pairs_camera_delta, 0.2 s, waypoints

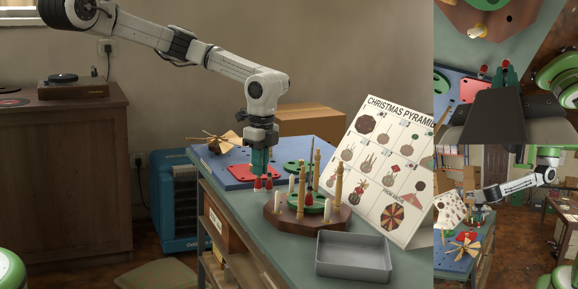R 116 68 1396, -1 95 30, -68 21 -70, 10. Base. Camera 571, 1 -95 -30

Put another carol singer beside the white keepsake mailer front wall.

position x=-9 y=+20 z=+12 rotation rx=+0.0 ry=+3.3 rz=+1.1 grip=-10 | base forward=+0 left=+0 turn_left=+0.0
